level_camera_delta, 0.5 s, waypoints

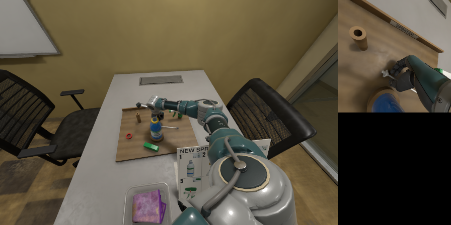R -96 685 522, -4 91 -41, 11 41 91, 15, tips 15 32 124, 24 62 125, 7 62 125, -10 40 66, -21 39 60. Base. Head -39 47. Camera 731, 0 73 68, 100 0 0

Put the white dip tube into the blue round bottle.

R499509497500500500501t500500500i500500500m500500500r500500500l500500500 B500500500
